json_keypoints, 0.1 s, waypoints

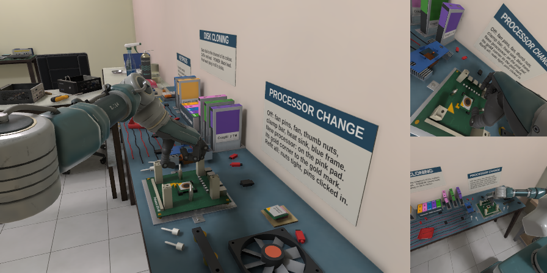R 561 -151 82, 3 0 -100, 100 -5 3, 27, tips 15 17 110, 16 74 107, 6 43 73, -10 41 65, -21 40 59. Base. Camera 371 -773 429, 34 86 -38, 93 -37 -1
{"arm": {"points": [557.9, -150.8, 201.9, 537.5, -149.8, 81.3, 584.8, -152.3, 82.6], "thumb": [15.2, 16.5, 110.2], "index": [16.5, 74.4, 106.5], "middle": [6.2, 43.5, 72.6], "ring": [-9.9, 40.5, 65.1], "little": [-21.1, 39.6, 58.7]}, "base": [0.0, 0.0, 0.000]}

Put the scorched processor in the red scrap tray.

{"arm": {"points": [558.5, -149.8, 201.5, 536.8, -149.6, 80.9, 585.9, -151.7, 82.1], "thumb": [15.4, 16.5, 106.7], "index": [16.2, 77.3, 107.9], "middle": [6.2, 43.1, 74.8], "ring": [-9.9, 40.5, 66.8], "little": [-21.1, 38.6, 59.2]}, "base": [-0.2, 0.0, -0.001]}
